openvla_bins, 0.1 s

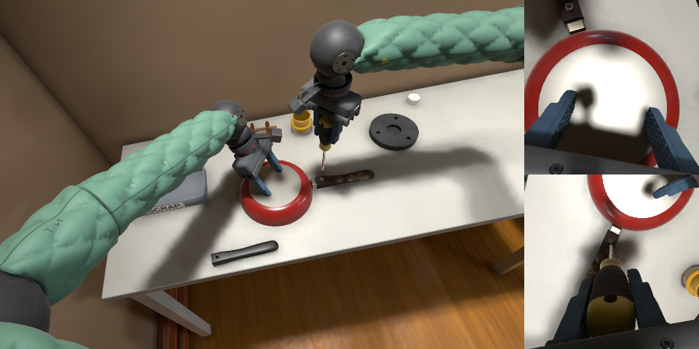R 145 -92 676, 10 58 81, -74 -50 44, 33. L 25 14 781, 49 64 59, -38 77 -51, 71. Base. Camera 716, -10 -58 -81

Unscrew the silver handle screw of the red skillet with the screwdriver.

129 130 130 128 128 128 0 128 129 129 129 128 128 164 128 128 128
